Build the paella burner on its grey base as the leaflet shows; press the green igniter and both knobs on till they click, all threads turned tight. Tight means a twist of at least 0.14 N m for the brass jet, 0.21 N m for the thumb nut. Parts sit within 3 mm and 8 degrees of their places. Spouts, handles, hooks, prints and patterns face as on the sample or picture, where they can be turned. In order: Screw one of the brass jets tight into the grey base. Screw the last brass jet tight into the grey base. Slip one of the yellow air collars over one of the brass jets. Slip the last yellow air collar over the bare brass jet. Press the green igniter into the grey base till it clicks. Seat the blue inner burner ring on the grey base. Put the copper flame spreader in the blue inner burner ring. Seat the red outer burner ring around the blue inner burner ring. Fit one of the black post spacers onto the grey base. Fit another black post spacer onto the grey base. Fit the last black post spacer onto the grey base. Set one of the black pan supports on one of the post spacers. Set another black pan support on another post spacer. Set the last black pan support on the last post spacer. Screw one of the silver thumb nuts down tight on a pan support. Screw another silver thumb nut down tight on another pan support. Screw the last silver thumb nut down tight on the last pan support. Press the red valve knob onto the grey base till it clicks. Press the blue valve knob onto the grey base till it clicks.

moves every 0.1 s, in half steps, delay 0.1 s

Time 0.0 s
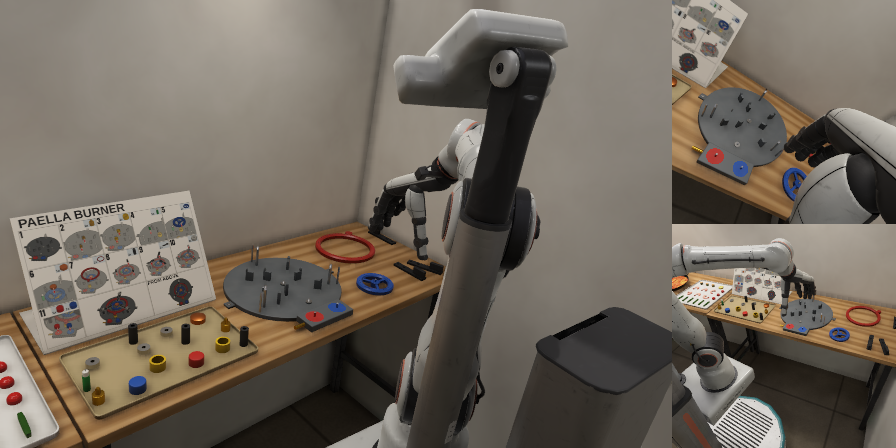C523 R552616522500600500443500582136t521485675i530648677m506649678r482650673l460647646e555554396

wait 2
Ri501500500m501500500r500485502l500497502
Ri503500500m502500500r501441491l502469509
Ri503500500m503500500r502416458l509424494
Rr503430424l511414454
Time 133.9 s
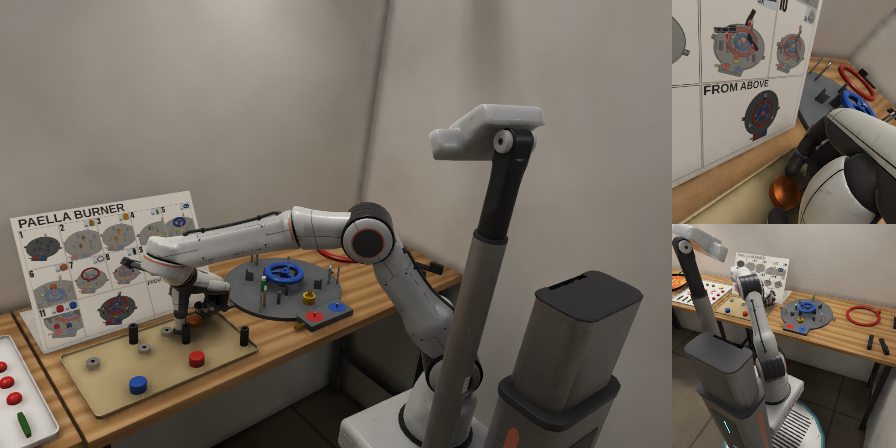C523 R437689521500600502535498594025t524534655i524597656m509562606r486557594l469555584e530598481

Rt500506500i500495500
Rt500506500
Rt500501500i500495500
Ri500499500
Rt500504498i501496498m500500497r500500497l501501498
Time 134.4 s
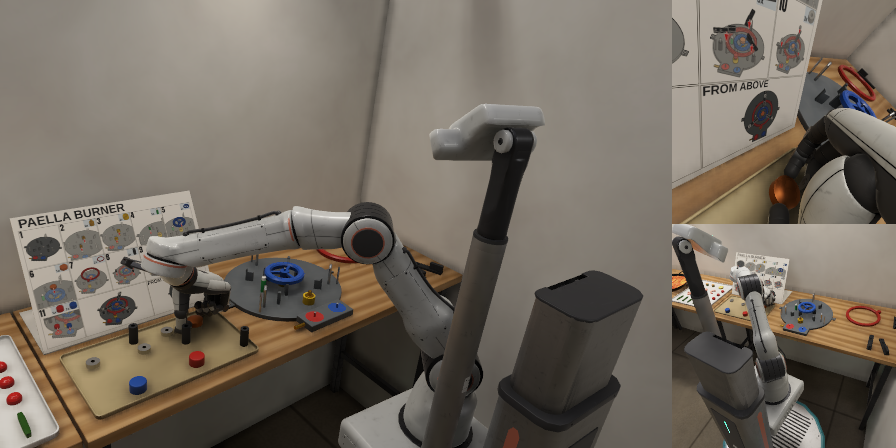C523 R437689521500600502535498594019t524538655i524594656m509562606r486557594l469555584e530598481

Rt500508497i501493497m500499495r500500496l501501496
Rt501509497i502492497r500500496
Rt501509498i501491498m500500495r500500496l501501496
Rm500500495r500500496l501501496
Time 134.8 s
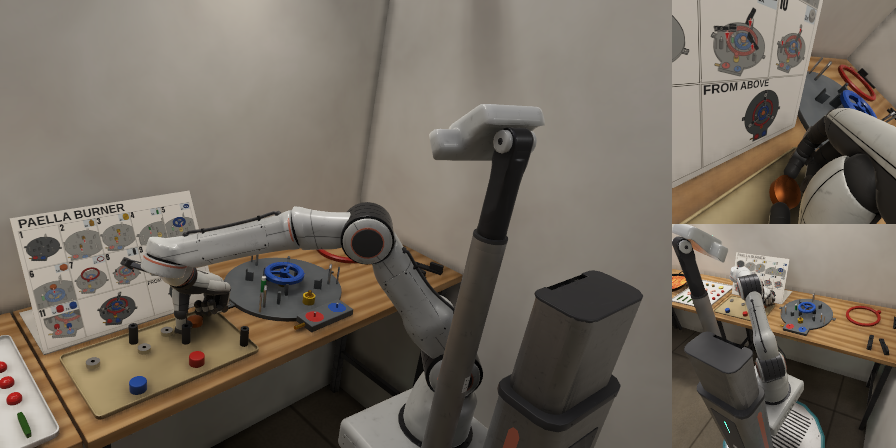C523 R437689521500600502535498594017t524539654i525593655m509561600r486557589l470556580e529598481

Rr500500496
Rm500500496r499501496l500501497
Rm500500496r499501496l500501497
hold
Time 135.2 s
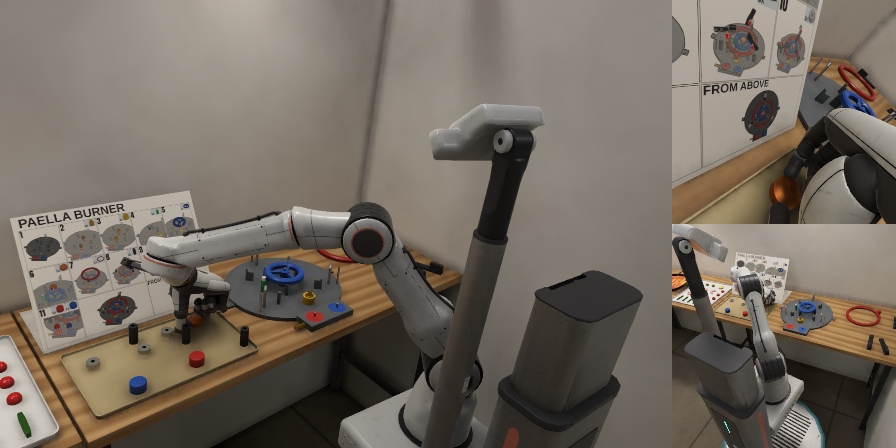C523 R437689521500600502535498594017t524539654i524592656m509561595r486558585l470558576e530598481

Rm500501496r500501496l500501497
hold
hold
R502490500m500502498r499502499l500501499
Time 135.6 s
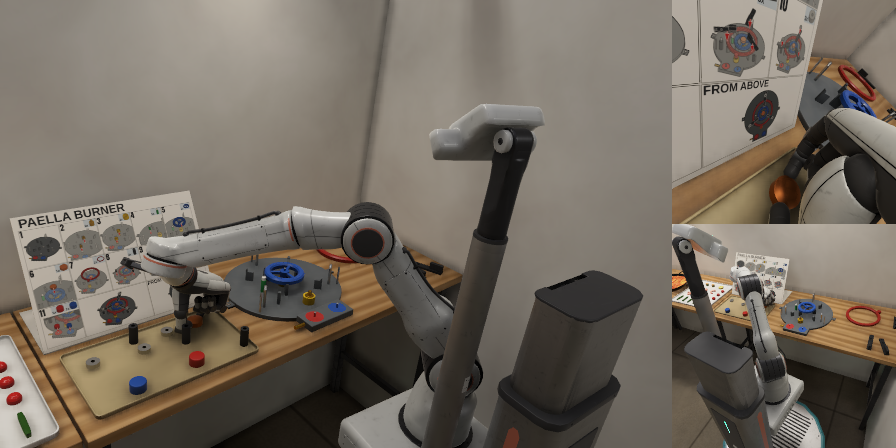C523 R437689521500600502535498594017t524539654i524592656m509562591r486559581l469559573e530598481

R502476500
R502450502
R504430502r500502499
R509418505
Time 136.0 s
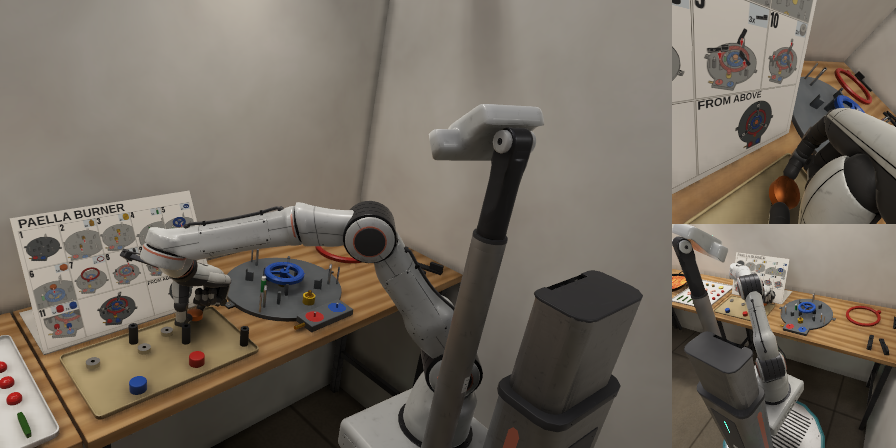C523 R437682521500600502535498594018t524539654i524593656m509564589r485560580l469560572e531597481

R515418515
R534428537500498500500
R551448558500496500500
R565472570500496500500
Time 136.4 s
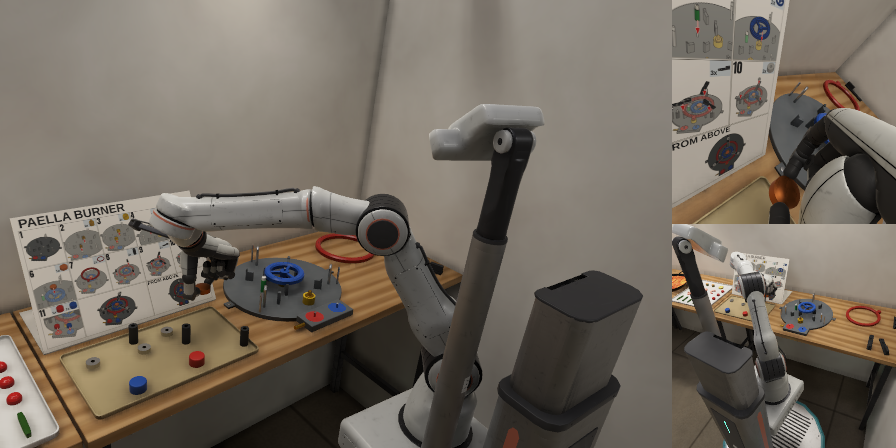C523 R442666526500600502534498594018t524539654i524593656m509564589r486561579l469560572e536593482

R571488578500496500500
R571498578500496498500
R574498580502494498500
R574498580502494500500
